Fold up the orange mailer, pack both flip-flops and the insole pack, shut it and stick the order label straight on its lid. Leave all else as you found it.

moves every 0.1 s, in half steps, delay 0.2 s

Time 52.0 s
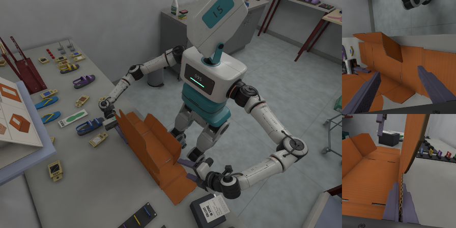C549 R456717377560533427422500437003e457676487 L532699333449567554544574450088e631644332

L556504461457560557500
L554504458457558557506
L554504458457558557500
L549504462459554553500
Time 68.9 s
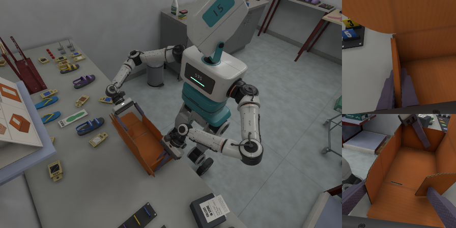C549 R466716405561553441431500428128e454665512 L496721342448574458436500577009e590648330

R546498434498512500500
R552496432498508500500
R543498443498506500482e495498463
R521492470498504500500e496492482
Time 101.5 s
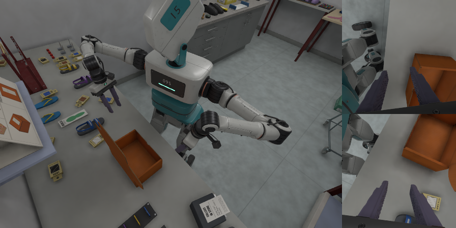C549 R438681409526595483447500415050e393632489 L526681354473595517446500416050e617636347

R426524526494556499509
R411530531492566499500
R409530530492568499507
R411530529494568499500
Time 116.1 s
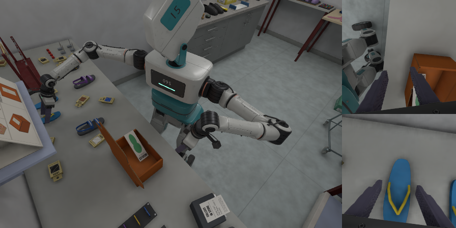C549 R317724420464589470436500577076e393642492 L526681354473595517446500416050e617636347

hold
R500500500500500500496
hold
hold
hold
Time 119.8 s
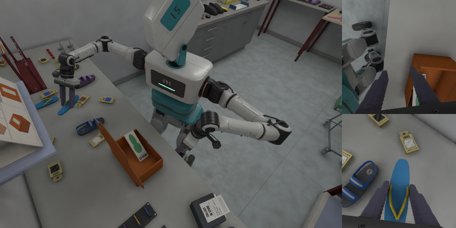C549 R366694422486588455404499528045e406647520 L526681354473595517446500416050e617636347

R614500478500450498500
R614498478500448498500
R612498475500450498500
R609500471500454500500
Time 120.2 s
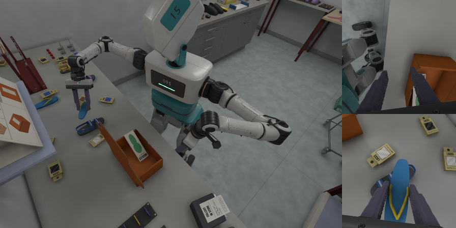C549 R391694416504588453401499489045e406647520 L526681354473595517446500416050e617636347

R603500465498460500500
R600500458498466502500
R595498450496472504500
R591498445496478504500e470466423
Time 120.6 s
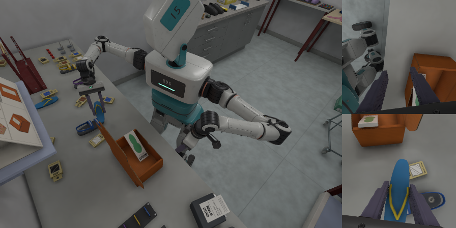C549 R415694410520588458411499455045e402643513 L526681354473595517446500416050e617636347

R585500439496484506500e471458411
R580498431493488507500e477458398
R578500426491492507500e485462388
R579500424492494505500e494462385
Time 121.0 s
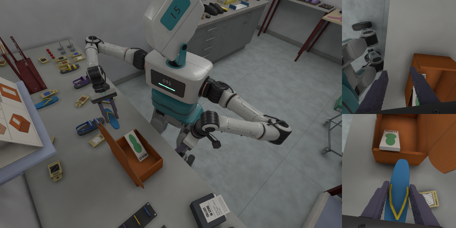C549 R436694397524588460420494440045e394636495 L526681354473595517446500416050e617636347

R577500424491494507500
R573500422491494509500
R567502415489496511500
R560504409487500513500
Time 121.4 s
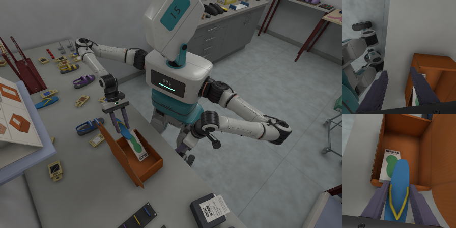C549 R453694381521588457425486436045e393627469 L526681354473595517446500416050e617636347

R556504406483500515500e548482388
R550504410483500515500
R529502442489502509500
hold
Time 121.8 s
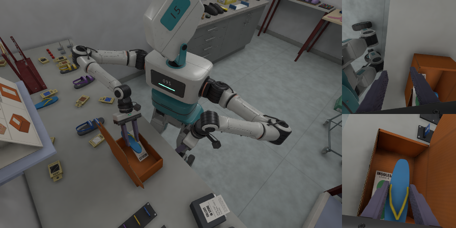C549 R467696362513585450429473436045e401623442 L526681354473595517446500416050e617636347

hold
R496498500498500500500
hold
hold
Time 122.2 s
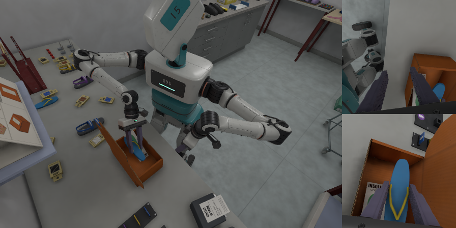C549 R471696355509583446429467437045e405622434 L526681354473595517446500416050e617636347

hold
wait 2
R498500500
hold
hold
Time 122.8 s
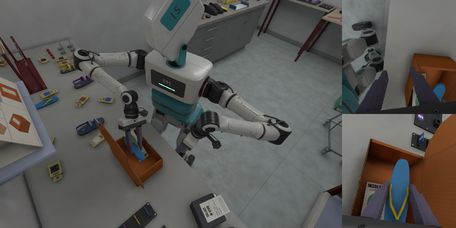C549 R471696354509583445430467437045e405622434 L526681354473595517446500416050e617636347

hold
R501528488
R500558476
R492572475
R486570481e501538486
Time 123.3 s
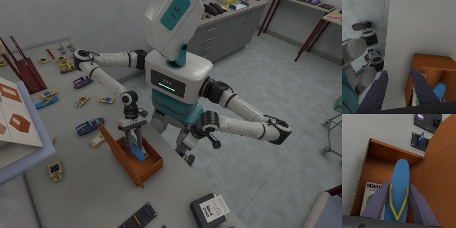C549 R471698353509583445430467437045e405624433 L526681354473595517446500416050e617636347

R483562485
R485554487
R489546491
R491538493500502500517
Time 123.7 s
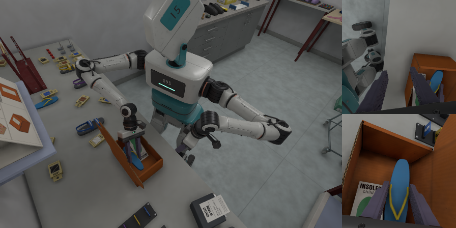C549 R468714349509583445430467437045e406633429 L526681354473595517446500416050e617636347

R494520496
hold
R500502502
hold
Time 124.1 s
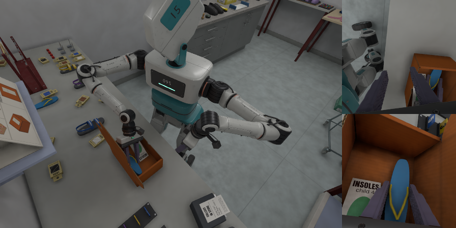C549 R466721347509583445429467438045e406638428 L526681354473595517446500416050e617636347

hold
hold
hold
R501472516
R503442530e490458521
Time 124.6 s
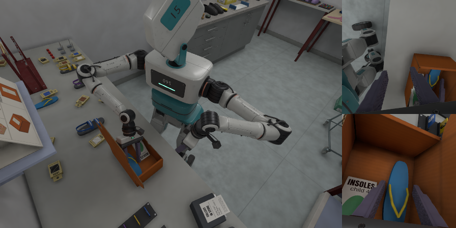C549 R466721347509583445429467438061e406638428 L526681354473595517446500416050e617636347

R503428532e490450525
R501432534502498500504e489456529
R496434544506498495500e482456547
R489438555511500489511e477462560
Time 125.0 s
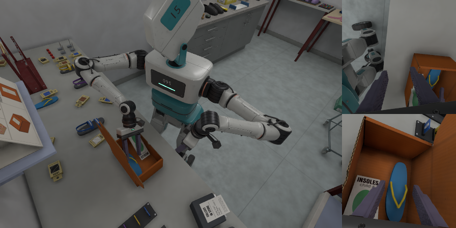C549 R467709353509583445429467438062e404631432 L526681354473595517446500416050e617636347

R480444567519502488500e476464568
R478458574531502491512
R484482575544504502500
R488504573555504517514
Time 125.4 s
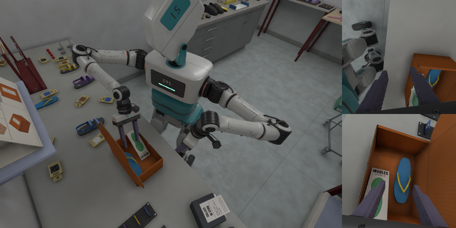C549 R463696366515588455427479435062e399623445 L526681354473595517446500416050e617636347

R490516571556504523500
R491520561550504520500
R493528538531502513500
R497534512
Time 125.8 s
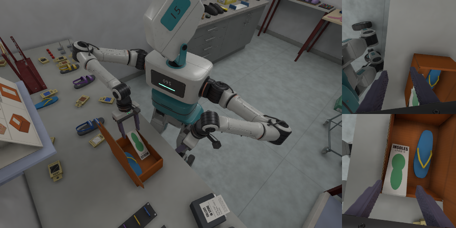C549 R461697382504600491426497433076e404616441 L526681354473595517446500416050e617636347

R491524493
R483508487
R479502482
R480502480
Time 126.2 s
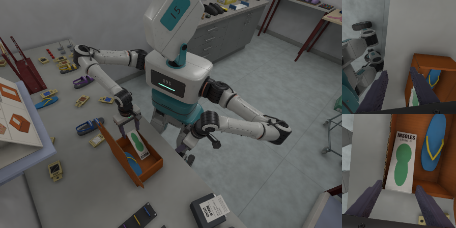C549 R459702384501600500425500433076e406617435 L526681354473595517446500416050e617636347

R480502480
R479502482
hold
R496500496
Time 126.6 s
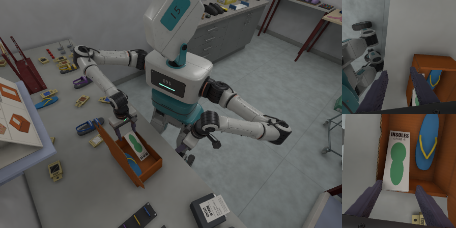C549 R455702380500600500425500433075e406618435 L526681354473595517446500416050e617636347

hold
R500502500
R502500500500500502500
R513500493504492504500
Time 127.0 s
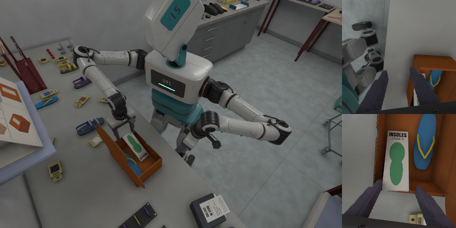C549 R454702380500600500425500433076e406619435 L526681354473595517446500416050e617636347

R521500484506486504500e529490462
R519510484505488506500
R513520489505492506500
R506528495506496504500
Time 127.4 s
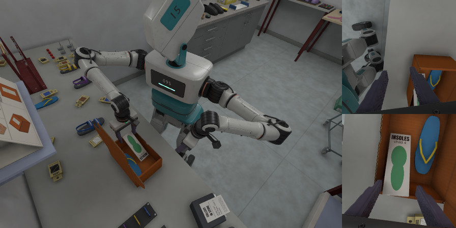C549 R457703377497600503430500429076e409618431 L526681354473595517446500416050e617636347

R504528496
R502518498
R500506498500500502500
hold
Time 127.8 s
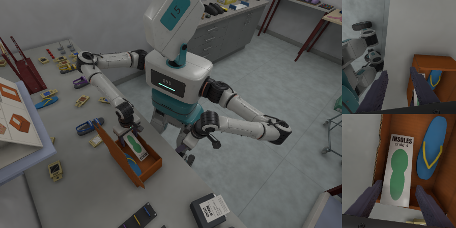C549 R458708376494600506432500427076e413620425 L526681354473595517446500416050e617636347

R500500500500500500496
hold
hold
R500500500500500500496
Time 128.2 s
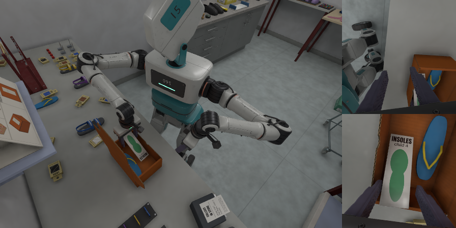C549 R458709376494600506432500427076e413620424 L526681354473595517446500416050e617636347

R500500500500500500496
R500500500500500500496
R500500500500500500496
R500500500500500500496
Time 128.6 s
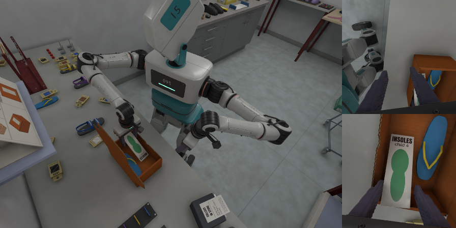C549 R458709376494600506432500427065e413620424 L526681354473595517446500416050e617636347

R500500500500500500496
R500500500500500500496
R500500500500500500496
hold
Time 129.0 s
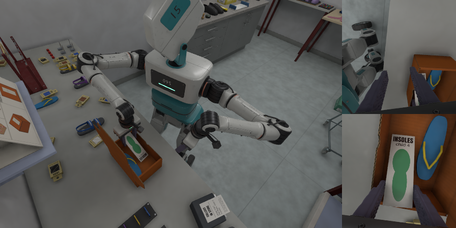C549 R458709376494600506432500427059e413620424 L526681354473595517446500416050e617636347

R500500500500500500496
hold
R500500500500500500505
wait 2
R519498486498502496500
R535498471497502492500
R535510471491504485500
R528526478484504477500
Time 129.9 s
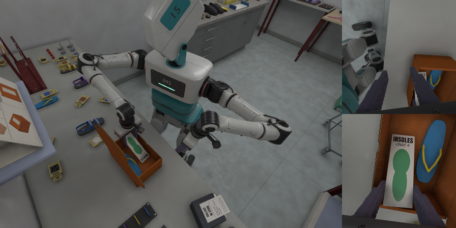C549 R461708374496600505431501428058e414620424 L526681354473595517446500416050e617636347

R521534486478504470500
R517536489477506468500
R511538491476506470500
R506538495476504472500
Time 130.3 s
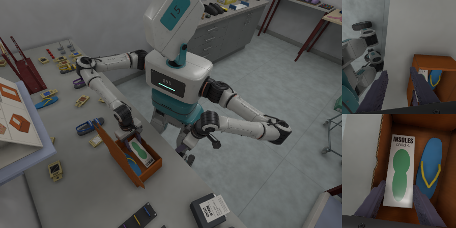C549 R467714369514599492429505429058e409627426 L526681354473595517446500416050e617636347

R504538498476504474500
R502536500478502476510
R502522500485502485509
hold
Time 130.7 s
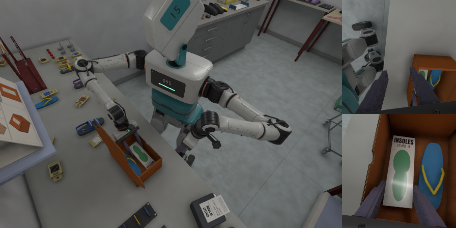C549 R468723368533591474428507431057e400638438 L526681354473595517446500416050e617636347

hold
hold
hold
hold
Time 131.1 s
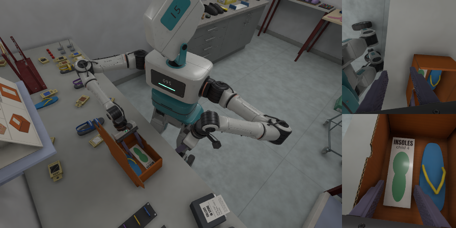C549 R468724368537588470428507431067e397642443 L526681354473595517446500416050e617636347

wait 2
R493468507e495478514
R485436513e492462525
R483422513
R483424515500502500503
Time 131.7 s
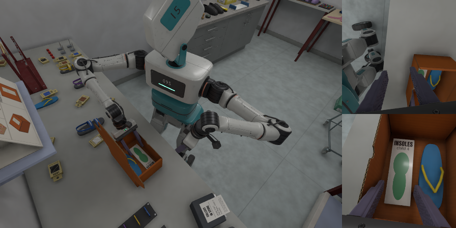C549 R467720369537588470428507431067e397640444 L526681354473595517446500416050e617636347

R478426522
R471430534500500502509
R458440549498500502500
R445452560496502504500
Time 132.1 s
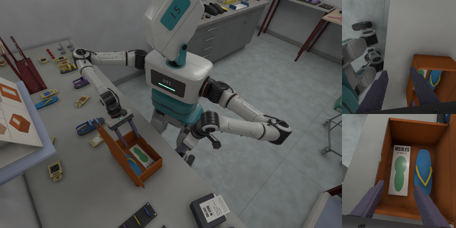C549 R462703374536588469427506432067e395632453 L526681354473595517446500416050e617636347

R432472563496504502500
R425490562498506500504
R418500563498506500500
R416502563496508500500
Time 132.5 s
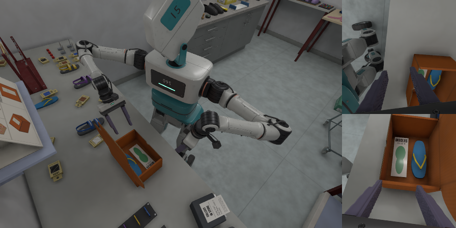C549 R449694387534587465425503433080e392632474 L526681354473595517446500416050e617636347

R417502561498510500500
R415502559498512500500
R411504557498516500500
R409506555498520502500
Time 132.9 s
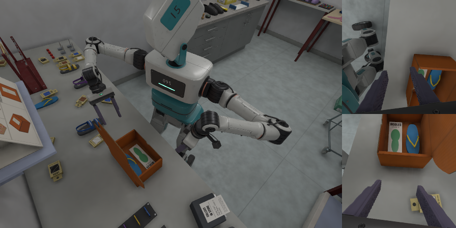C549 R431694401532586461421501439080e395639499 L526681354473595517446500416050e617636347

R407506552498524502500e541526566
R406508548498528500500e539528556
R402508546498532500500e536526547
R400508544500534502500
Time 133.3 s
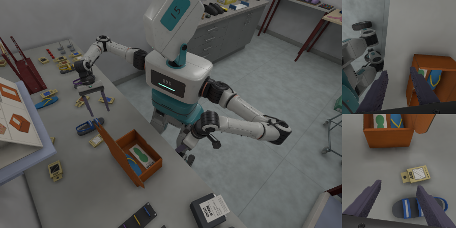C549 R411695413525585454412500453080e404645517 L526681354473595517446500416050e617636347

R400510544500536502500
R400510544498538502500
R400510544498538502500
R400510544498538500500e515512513
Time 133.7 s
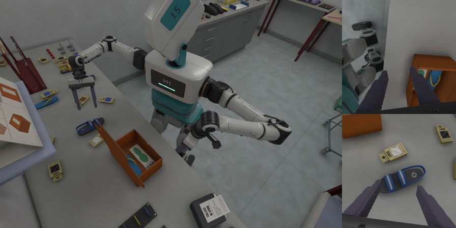C549 R389697423511584447403499477080e412649526 L526681354473595517446500416050e617636347

R398510542498538502500
R400510542498536502500
R400510544500536502500
R400510544498538502500e496502496
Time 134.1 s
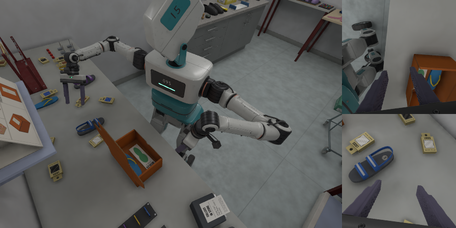C549 R366699433496583445400499506080e415651529 L526681354473595517446500416050e617636347

R400510544498538502500e491502491
R400508544498538500500e491496491
R400510542498538502500e483492485
R398510542498538502500e482494480
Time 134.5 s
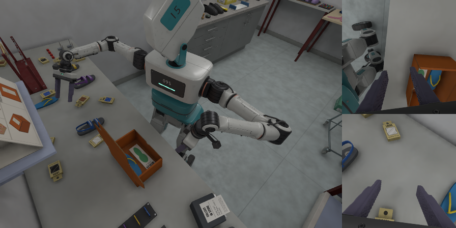C549 R344701444480582447406499534080e415650529 L526681354473595517446500416050e617636347

R400510544500538502500
R400508544498538502500
R400510544498538502500
R406508538498536502500
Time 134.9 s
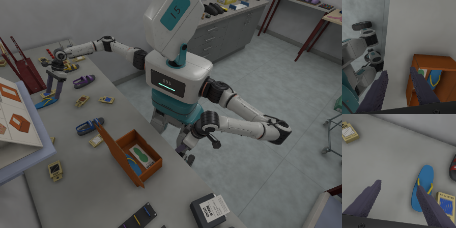C549 R322703453465582454420500559080e410649524 L526681354473595517446500416050e617636347

R442506523500522502500
hold
hold
R500498498
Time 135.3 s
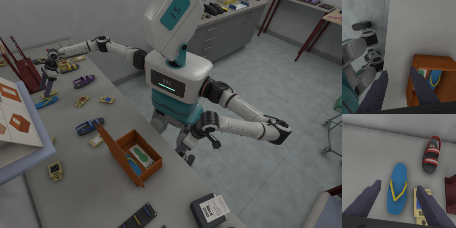C549 R306705461456581461433500575080e404645517 L526681354473595517446500416050e617636347

hold
R498504498
R489524489
R476546478500500500497
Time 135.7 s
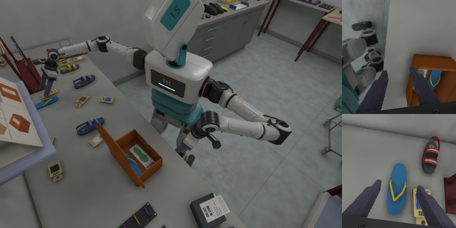C549 R306705460456581461433500575080e404645517 L526681354473595517446500416050e617636347

R470554475
R472550478
R476544480
R477540482
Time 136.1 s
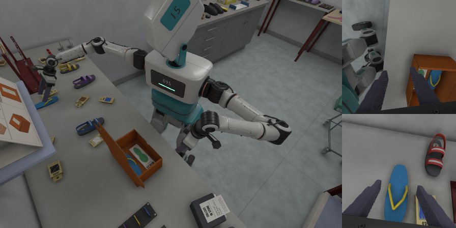C549 R301715456456581461433500575076e400644510 L526681354473595517446500416050e617636347

R479538482
R481534484
R489520489
hold
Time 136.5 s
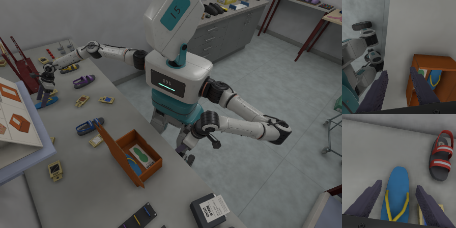C549 R296724452456581461433500574077e395645498 L526681354473595517446500416050e617636347

R500500500
R500500502500500500496
hold
hold
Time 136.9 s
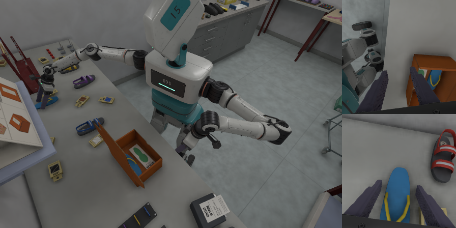C549 R295725451456581461433500575077e394647495 L526681354473595517446500416050e617636347

hold
R500500498500500500496
hold
R500500500500500500496
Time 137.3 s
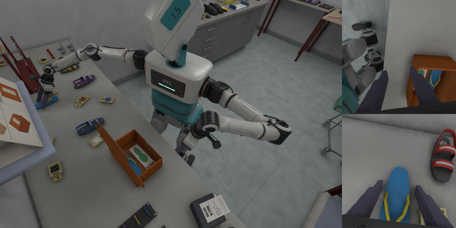C549 R295725451456581461433500575068e394647495 L526681354473595517446500416050e617636347

hold
R500500500500500500496
R500500500
R500500500500500500496
